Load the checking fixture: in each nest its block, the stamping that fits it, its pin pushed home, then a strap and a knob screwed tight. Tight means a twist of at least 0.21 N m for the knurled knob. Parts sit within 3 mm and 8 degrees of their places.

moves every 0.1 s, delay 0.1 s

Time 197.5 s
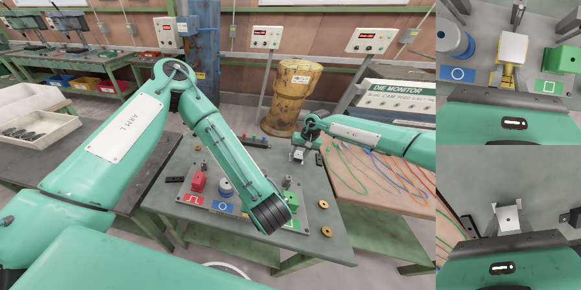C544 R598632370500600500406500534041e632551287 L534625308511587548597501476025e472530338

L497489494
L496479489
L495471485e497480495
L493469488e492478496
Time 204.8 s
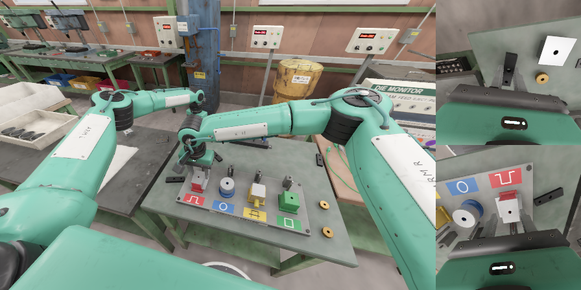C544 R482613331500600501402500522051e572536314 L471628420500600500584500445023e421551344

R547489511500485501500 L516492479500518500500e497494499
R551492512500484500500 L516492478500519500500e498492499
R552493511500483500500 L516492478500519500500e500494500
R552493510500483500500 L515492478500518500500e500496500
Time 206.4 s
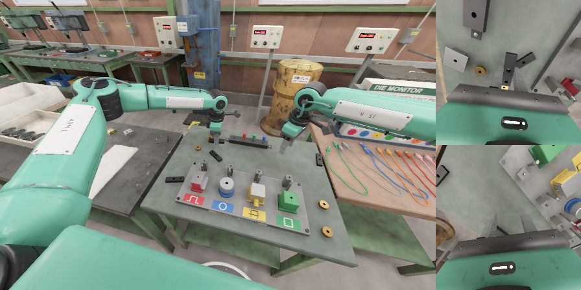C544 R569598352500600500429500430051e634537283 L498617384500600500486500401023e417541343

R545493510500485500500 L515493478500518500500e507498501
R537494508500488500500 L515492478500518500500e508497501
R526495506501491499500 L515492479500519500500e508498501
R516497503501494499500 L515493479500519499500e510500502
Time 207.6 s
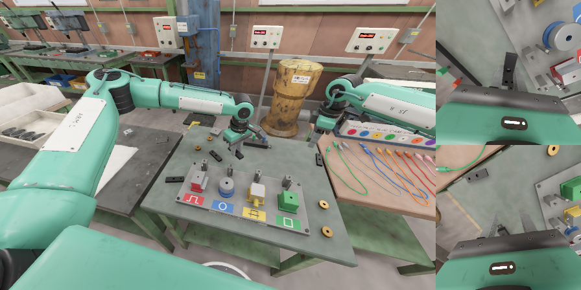C544 R594595358500600500451500413051e640538276 L520609355500600500415500448023e430536344

L514493478500519500500
L515492479500519500500e516496500
L515493479500518500500
L515493479500518500500
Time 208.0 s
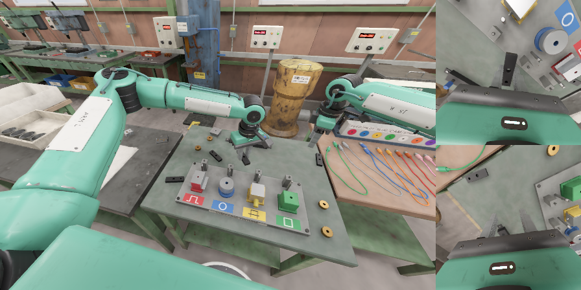C544 R594595358500600500451500413051e640538276 L526606347500600500404500471023e435535344

L515493479500518499500
L514493479500518499500
L514492479500518500500
L514492478500518500500e518497499
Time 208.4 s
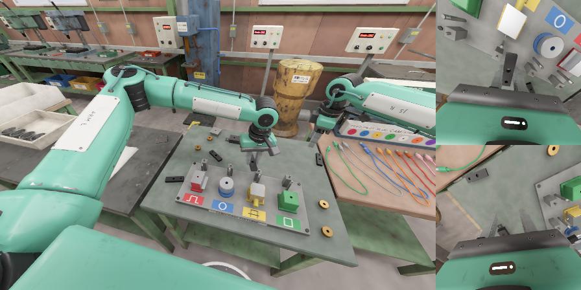C544 R594594358500600500451500413051e640538276 L533604338500600500400500498023e441534344

L513497481500516500500e516499499
L509506486500512500500e513505500
L504509492500507499500e506508501
Le501505501
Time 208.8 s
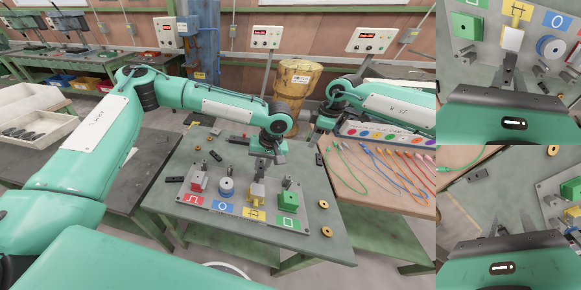C544 R594595358500600500451500413051e640538276 L539605331500600500403499523023e448535344

hold
hold
L499499498
hold
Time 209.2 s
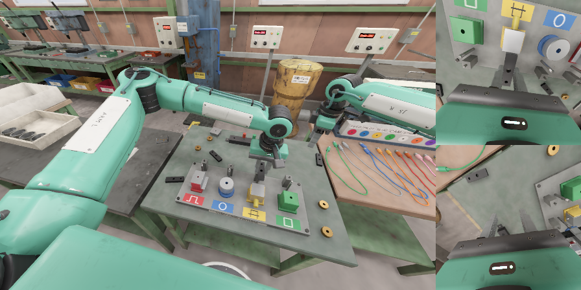C544 R594595358500600500451500413051e640538276 L539605330500600500403500524023e448535344

hold
R497499499 L498499500
hold
hold
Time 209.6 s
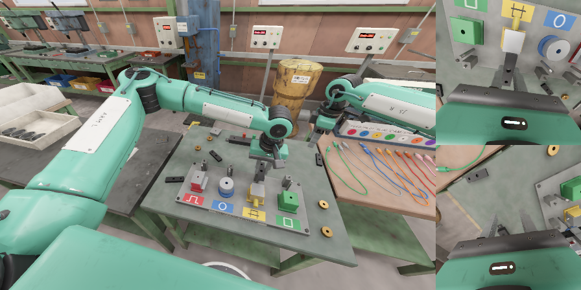C544 R593595358500600500451500413051e640538276 L539605330500600500403500524023e448535344

hold
L498500499
L498501499
L498502499
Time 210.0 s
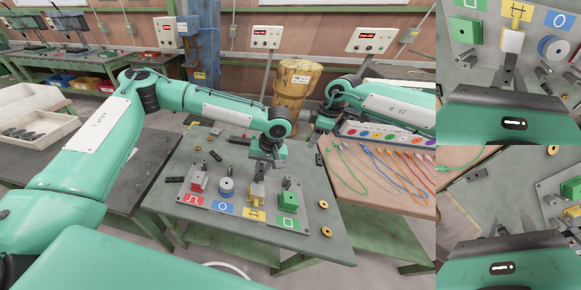C544 R593595358500600500451500413051e640538276 L539606330500600500403500524023e448536344

L498504499
L499508499
L499511499
L499512499
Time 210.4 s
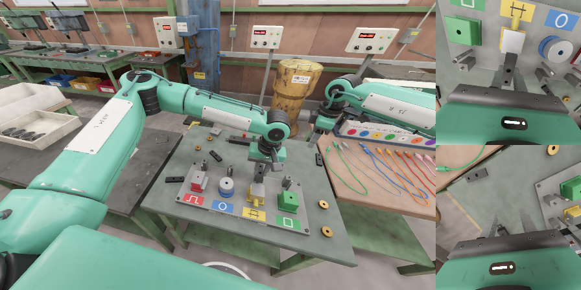C544 R593595358500600500451500413051e640538276 L539610330500600500403500524023e448538344

L499511499
L499508499
L499504499
hold
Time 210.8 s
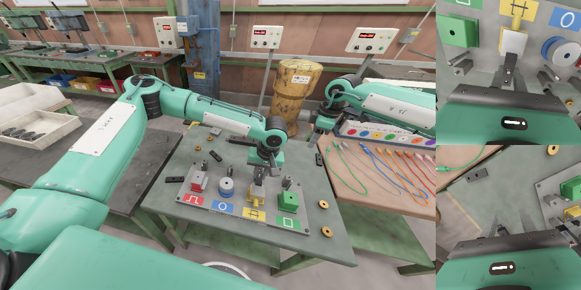C544 R593595358500600500451500413051e640538276 L539614330500600500403500524023e449541345

L498499499e503497499
Le502496499
hold
L499499500500500500510
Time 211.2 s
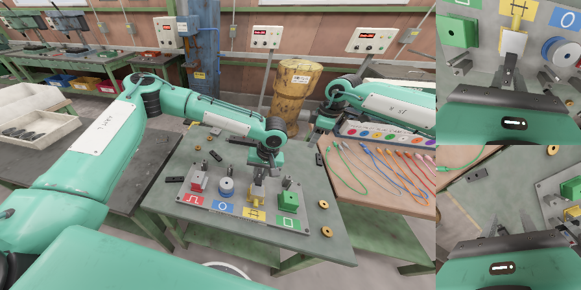C544 R593595358500600500451500413051e640538276 L539614330500600500403500524023e449539345

hold
hold
L499500499
L499498499
R498497500500502500500 L499490499
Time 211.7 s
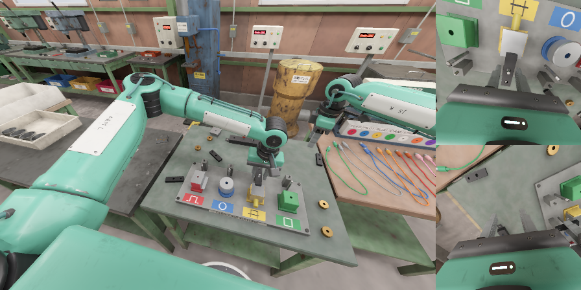C544 R593595358500600500451500413051e640538276 L539614330500600500403500524033e449539345

R498494500500504500500 L499482501
R499490499500507500500 L498480508500497500500
R499487498500511500500 L498481519500493500500
R499484499500514499500 L497490531500488500500
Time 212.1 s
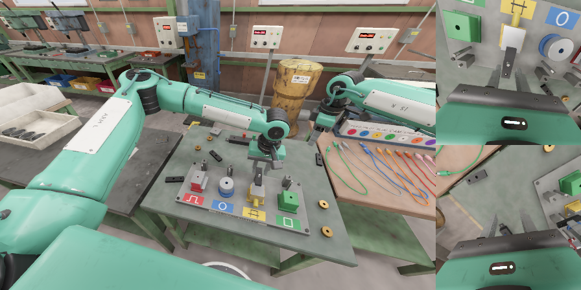C544 R593591358499600500442500419051e639537276 L539606335500600500402500519033e447536344

R499481499500516499500 L497500540500484500500
R498480500500517500500e496488501 L496505545500482500500e498507502
R499482499500516500500 L497504545501483500500e502505501
R499484499500513500500 L497503544501483500500e504506501
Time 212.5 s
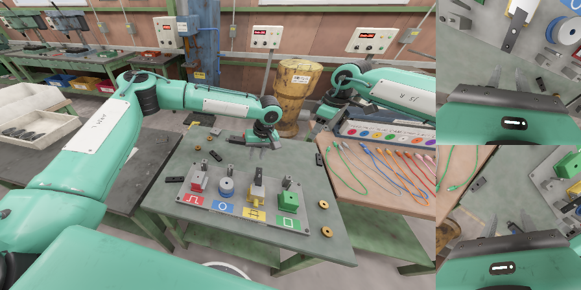C544 R593585358500600500425500433051e639533276 L538607351500600500400500497033e446538344

R499488498500510500500 L497504544500483500500e505506500
R499491499500507500500 L497505545500483500500
R499494500500504500500 L497504545501483500500
R499497499500502500500 L497503544501483500500
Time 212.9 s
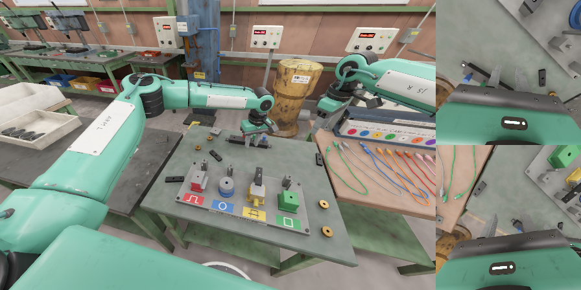C544 R593580358500600500417500445051e638530276 L536609373499600500405499468033e449541345

L497503544501483500500
R499499499 L497504542501483500500e521511499
L497504539501484500500e521509497
R499499499 L497503533501487499500e522508498
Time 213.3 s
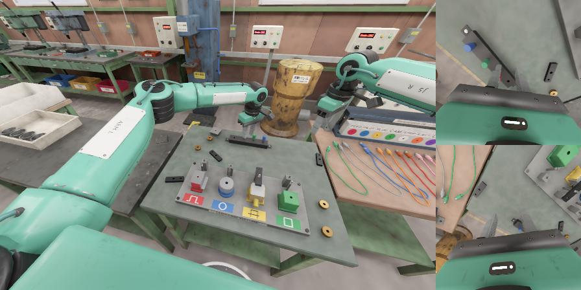C544 R593580358500600500416500445051e638530275 L535611392499600500417499445033e456545344

L498502526500490499500
L499500517500494500500
L499500509501496500500
L499499504
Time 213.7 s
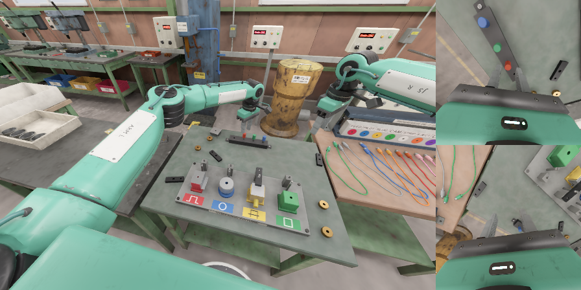C544 R593580358500600500416500445051e638530275 L535612401500600500423499436033e462547343

hold
hold
hold
L498507498
L497514497
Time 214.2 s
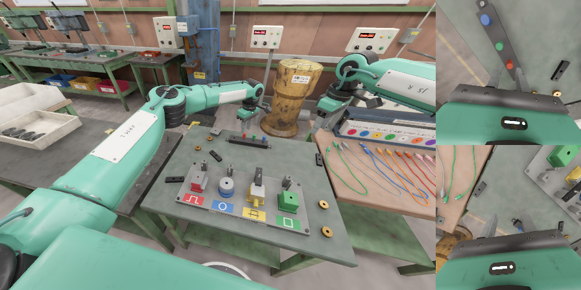C544 R593580358500600500416500445051e638530275 L535612401500600500424500436033e462547343

L497518497
L498518499
L498514499
L499508498
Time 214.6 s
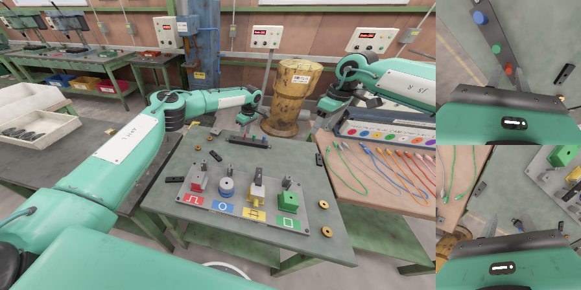C544 R593580358500600500416500445051e638530275 L535620401500600500424500436033e462552343

L499502499
L499500499
hold
L498499499500500500468
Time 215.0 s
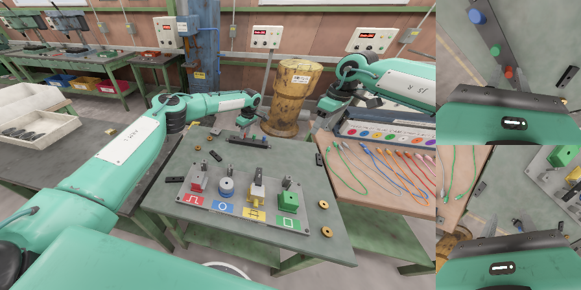C544 R593580358500600500416500445051e638530275 L535622401500600500423500436033e462553343

hold
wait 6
L499498499
hold
hold
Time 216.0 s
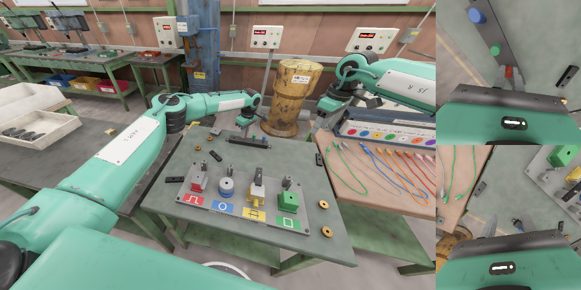C544 R593580358500600500416500445051e638530275 L534622401500600500423500436015e462553343

hold
L498493499
L498486499
L498475499e502488499
L498466497e501483499
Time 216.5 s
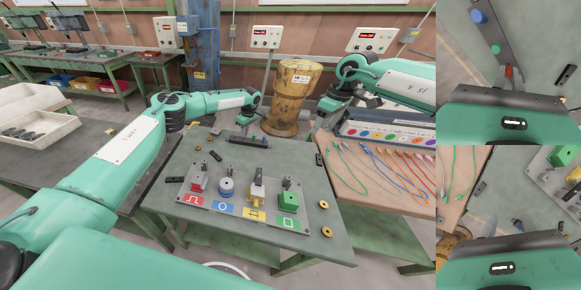C544 R593580358500600500416500445051e638530275 L534620401500600500424500436015e461552343

L495462494500498500500e496480500
L492464490500496500500e488481500
L486469484500494500500e480482502
L482476478499492500500e473482501
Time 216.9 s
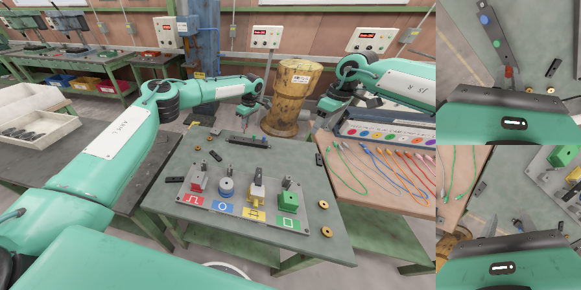C544 R593580358500600500416500445051e638530275 L533605399500600501426500433015e457542344

L477482472499489500500
L473487466500486500500
L468492461500484500500
L465496457499483500500e455490496
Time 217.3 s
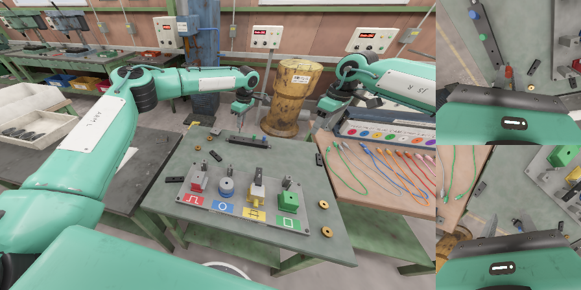C544 R593580358500600500416500445051e638530275 L524596387500600501437501422015e441534344

L465498456499482500500e458490494
L465497456499482500500e459491492
L465498456499482500500e460492490
L465498456499482501500e462494489
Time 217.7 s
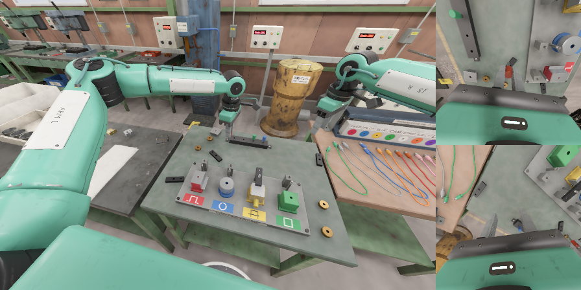C544 R593580358500600500416500445051e638530275 L509595369500600501460501408015e421529341

L465498456499482501500e464496488
L465497456499483500500e465496486
L465497456499483500500e464496484
L466498456499482500500e466496483
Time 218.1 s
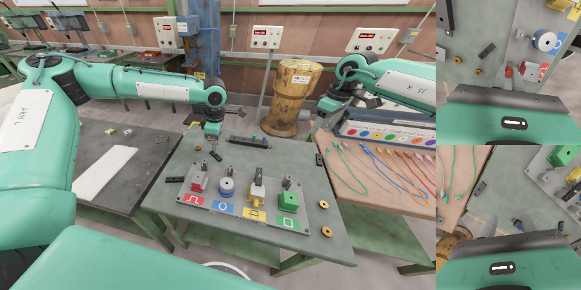C544 R593580358500600500416500445051e638530276 L495594350500600501485501401015e404526335

L468502460499483500500e471500484
L472506465499486501500e474501486
L483514478499491501500e487508495
L494520491e497510502
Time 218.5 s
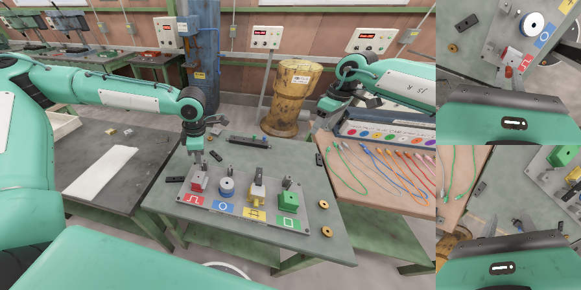C544 R593580358500600500416500445051e639530276 L481595333500600500510500400015e390525328

L499515498
hold
hold
hold
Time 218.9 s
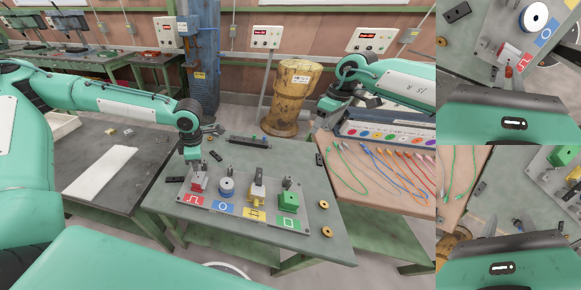C544 R593580358500600500416500445051e638530276 L480601331500600499513499401015e389527328

hold
hold
L501500500
hold
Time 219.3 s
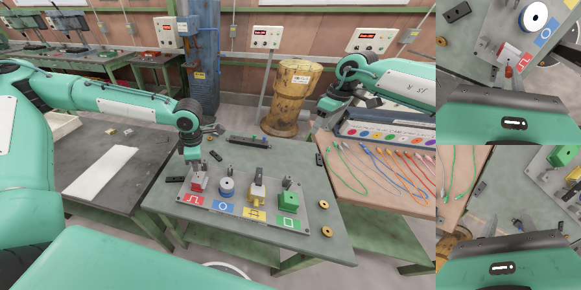C544 R593580358500600500416500445051e639530276 L480601331500600499513500401015e389527328

hold
hold
R497501502500499500500 L500500499501500500500
R494505506500497500500 L500502499
R488511512500495500500 L500504498
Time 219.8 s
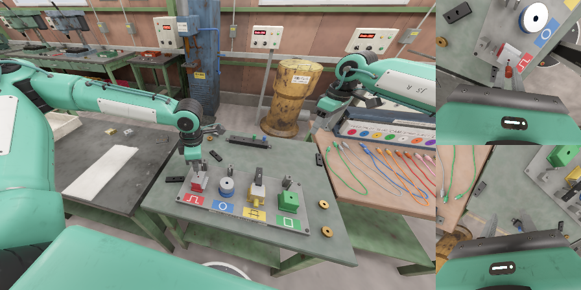C544 R593580359500600500417500445051e638530276 L480601331500600500513500401015e389527328

R483516518500493500481 L500505498
R478521523500490500500 L500507499
R474524527500488500500 L500509499500500499500
R472526529501488500500 L499510499
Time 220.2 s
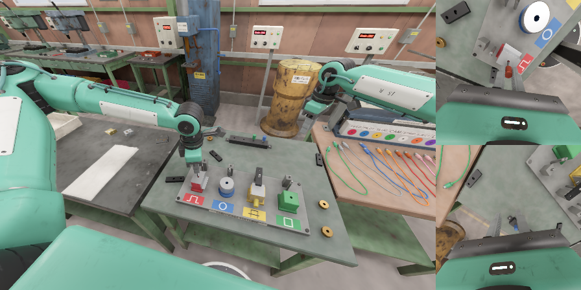C544 R585589368500600500425499434032e629535288 L480605331500600500513500401015e390529329

R472526530501488500500 L499510499
R473526529501488500500 L500510499
R473527529501488500500 L500512499
R474526529500488500500 L500513499
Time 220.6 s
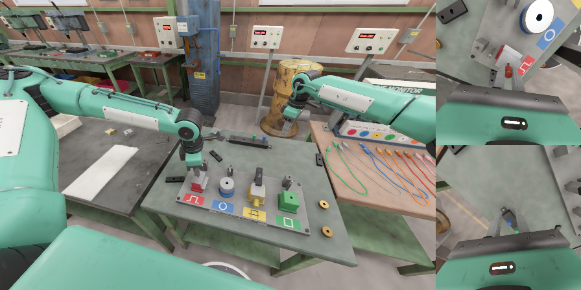C544 R574599380500600500436500423032e619540297 L480608331500600500513500401015e390531330

R476523527500489500500 L500513499
R480519521501491500500 L500513499
R485514516501493500500 L500511499
R491509511501495500500 L500508499
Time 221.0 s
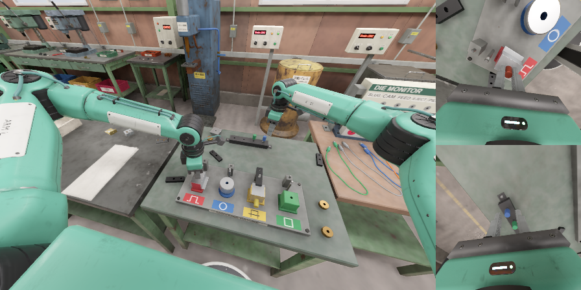C544 R564610391500600499450499413032e604547307 L480613331501600500513500401015e391534330

R495505506501497500500 L500507499
R498502502
hold
hold
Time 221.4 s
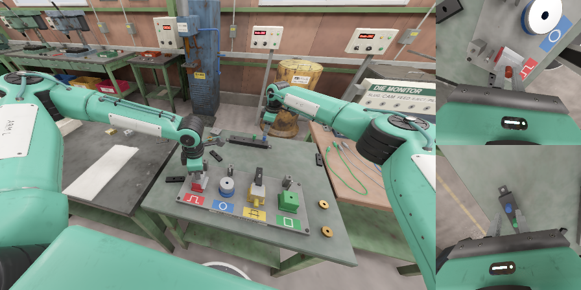C544 R561613395500600500455500411032e599550310 L480614331500600501513500401015e391534331

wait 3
R501499500
R502499500
hold
hold
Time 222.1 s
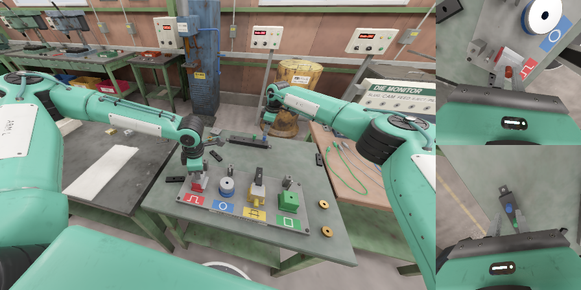C544 R561613395500600500455500411032e599550310 L480614331500600501513500401015e391534331

hold
R500505498
R500511498
R501515498
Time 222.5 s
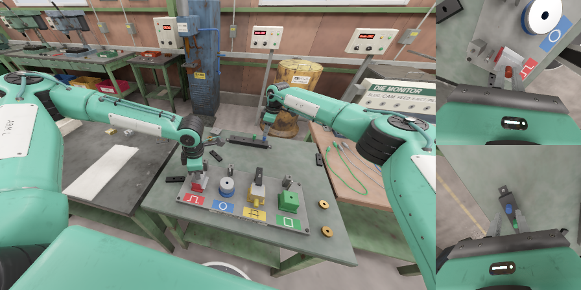C544 R561614395500600500454500411032e599550310 L480614331500600501513500401015e391534331

R501517498
R500516498
R500512499
R500508499
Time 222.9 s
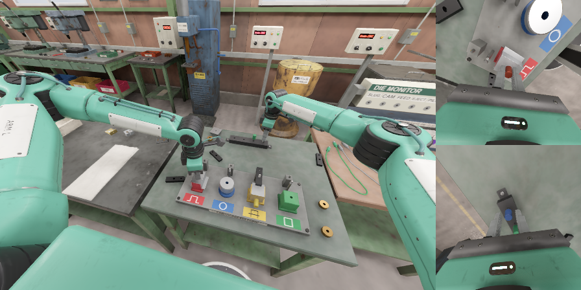C544 R561622394500600500455500411032e599554310 L480614331500600501513500401015e391534331

R500505499
hold
R500500500
R500499500500500500468
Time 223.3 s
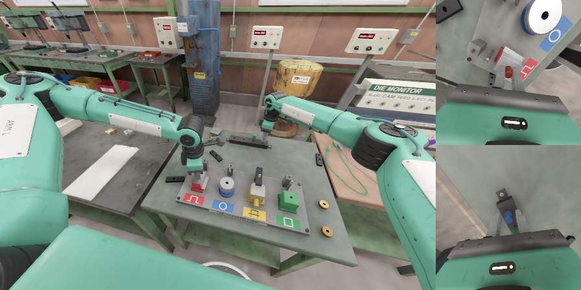C544 R561623394500600500455500411032e599555310 L480614331500600501513500401015e391534331

hold
hold
hold
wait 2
R501500499 L500504499e502499501
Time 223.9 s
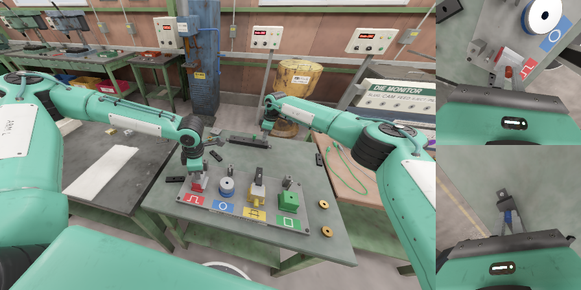C544 R561623395500600500455500411015e599555310 L480614331500600501513500401015e391534331

L500501499500500500510
L500500499
R500499499 L500497499
R500494498 L500490498
